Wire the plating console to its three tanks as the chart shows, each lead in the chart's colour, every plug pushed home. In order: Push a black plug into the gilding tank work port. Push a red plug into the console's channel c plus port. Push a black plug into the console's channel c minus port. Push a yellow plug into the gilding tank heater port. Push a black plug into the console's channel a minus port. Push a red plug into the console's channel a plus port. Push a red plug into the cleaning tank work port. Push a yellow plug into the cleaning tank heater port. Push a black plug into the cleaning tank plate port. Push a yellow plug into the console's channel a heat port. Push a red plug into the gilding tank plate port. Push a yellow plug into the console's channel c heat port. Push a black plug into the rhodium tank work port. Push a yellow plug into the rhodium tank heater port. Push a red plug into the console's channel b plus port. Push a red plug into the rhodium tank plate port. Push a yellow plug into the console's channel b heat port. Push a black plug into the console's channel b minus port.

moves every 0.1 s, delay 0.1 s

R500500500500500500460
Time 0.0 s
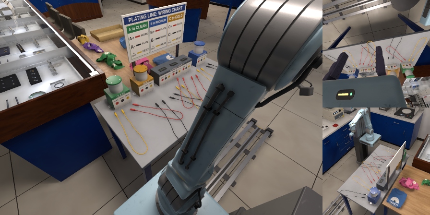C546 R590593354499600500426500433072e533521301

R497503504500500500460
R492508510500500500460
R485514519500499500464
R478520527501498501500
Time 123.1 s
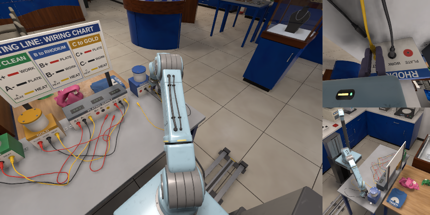C546 R480668455482596520426499433010e505576378

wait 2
R498500501
R497500503
R497500504
R497500504
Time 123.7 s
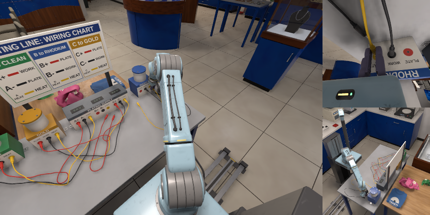C546 R479668456482596520426499433010e504577378

R497500504
R497500503
R496500504
R496500505
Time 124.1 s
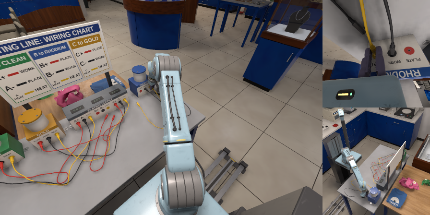C546 R477668457482596519425499433010e503579379

R495500505
R495501506
R494501507
R493501507
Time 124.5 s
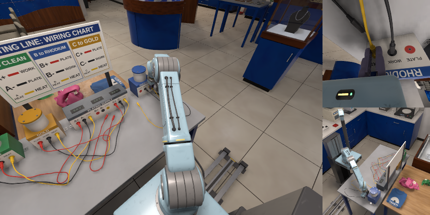C546 R476668459482597519425499433010e502581380

R495500505
hold
hold
R497500503
R499500501501499501510
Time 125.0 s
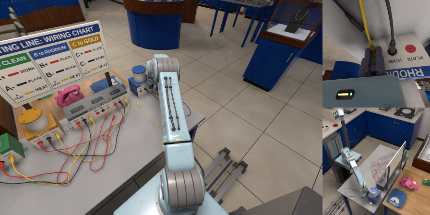C546 R476668459482597518425499434010e501581380

R500500500501500501508
R501500500
hold
R500498500
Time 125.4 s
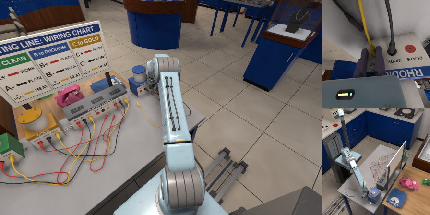C546 R476668459482596519425499433018e502580379

R503492495
R503486488499500499500
R493483477499502500500
R479484468499505501503
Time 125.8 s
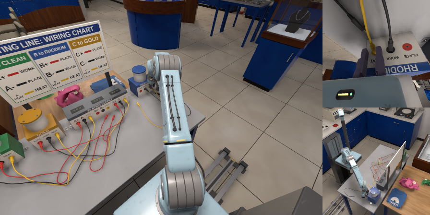C546 R477664456482597519425499433018e503576377

R469489464500509501500
R463496465500512501500
R460499466500513502500
R460498466500514502500
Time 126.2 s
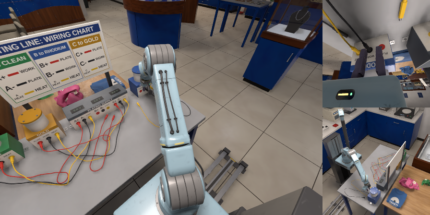C546 R463660439483596521416497446021e491561365

R461498467500516502500
R460499467500517503500
R461499467500517503500
R462499467500517503500
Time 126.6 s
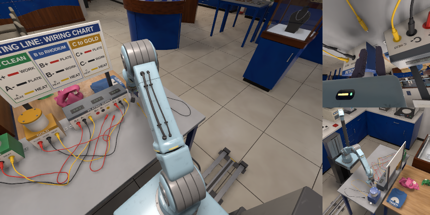C546 R446659424485596526405494469021e475555354

R461498466501517502500
R460498465501517502500
R459499465500516503500
R461500467500515502500
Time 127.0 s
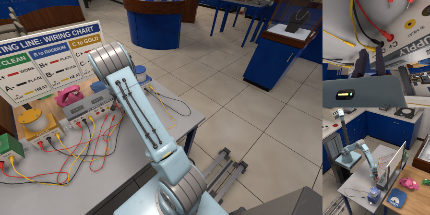C546 R429658408489595530401490494021e458554339

R461501467500513502500
R462505469500510502500
R470514480500507501500
R476523490
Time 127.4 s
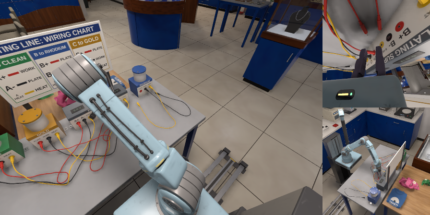C546 R413660395492595532402487512021e444558325

R487522499500501500500
R494515502
R498507501
hold
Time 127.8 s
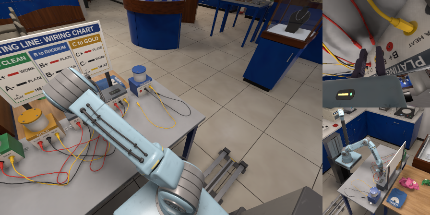C546 R408668394492595532402487515021e440564326

R501500500
hold
hold
hold
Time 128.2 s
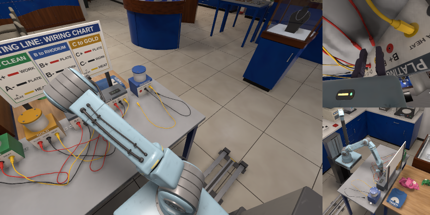C546 R408668394492595532402487514021e440564326

R501506502500500501493
R503512504501501502500
R503515505501501502500
R502515505501501502500
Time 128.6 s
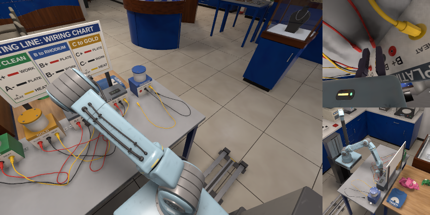C546 R409672395491594533402485515014e440566329

R501514505500500502500
R500512504
R499508503500500500500
R498505502
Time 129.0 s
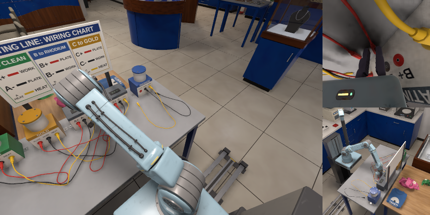C546 R409677397489594533403483515014e440568332

hold
hold
hold
R500500500500500500485
hold
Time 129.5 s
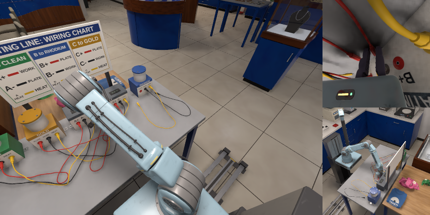C546 R409678397489594533403484515014e439570333

hold
R500500500
hold
hold
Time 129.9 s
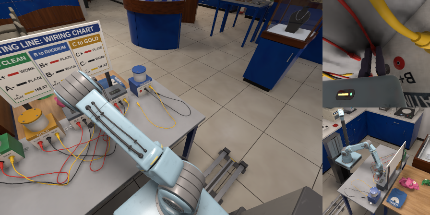C546 R409678397489594533403484516010e439570333

R498496493
R497493486500499500500
R498492484501494499500
R500494486501489498500
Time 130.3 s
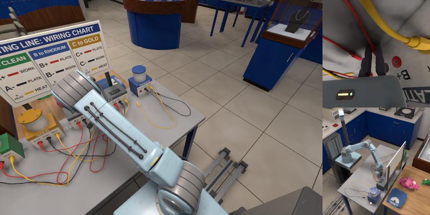C546 R408676393489594533402484514010e440567329

R501496489500485497500
R502497492500484497500
R503499494501484497500
R502499494501484497500
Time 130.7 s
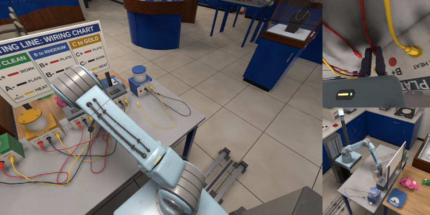C546 R409675389486594531401487494010e443563330

R502499494501483497500
R503499495501483497500
R502498496501484497500
R502498496501484497500
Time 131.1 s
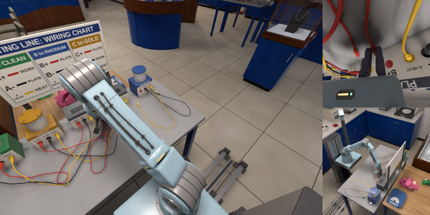C546 R410674386482594528406493466010e448560334

R502497496500483497500
R502496497500484498500
R502494498501484498500
R501492499501485497500
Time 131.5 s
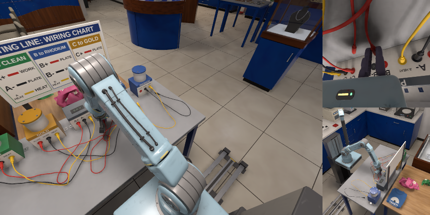C546 R410672385479595525418496443010e454557338

R496489502500491498500
R492488505500496499500
R491492507
R493497507
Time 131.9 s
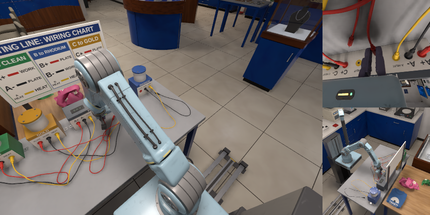C546 R408668386478595523426499433010e455556339

hold
hold
R500500500
hold
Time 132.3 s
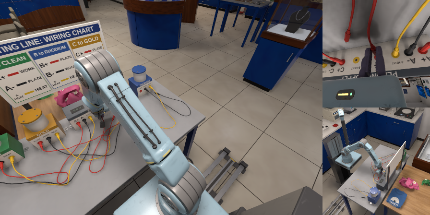C546 R407668387478595523425499433010e455557339

hold
R498499502
R497499503
R496500504
R497500504
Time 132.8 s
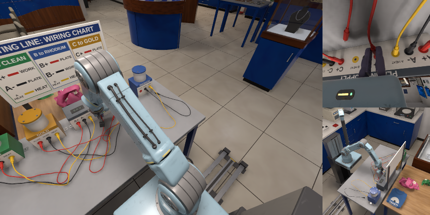C546 R406667389478595523425499433010e455558340

R497500504
R496499504
R496499505
R495500506
